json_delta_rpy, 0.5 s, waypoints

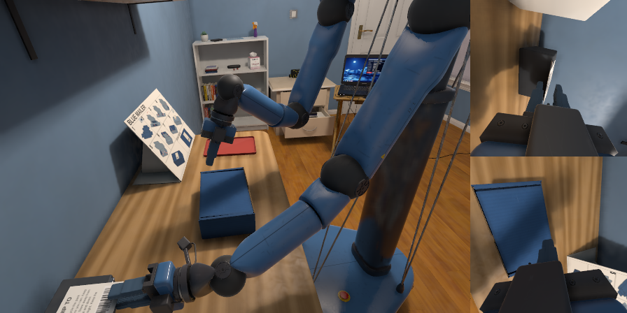R 556 35 173, 37 15 -92, 93 -3 37, 0. L 767 369 80, 99 -8 -15, 15 -1 99, 24. Base. Camera 544 705 565, -8 -86 -50, -99 14 -7

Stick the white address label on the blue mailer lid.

{"right": {"position": {"x": -0.5, "y": -0.5, "z": -0.4}}, "left": {"position": {"x": 10.4, "y": -1.1, "z": -0.7}, "rotation": {"roll": 0.2, "pitch": -0.5, "yaw": 0.3}, "grip": 0.00}, "base": {"forward": 0.0, "left": 0.1, "turn_left": 0.0}}
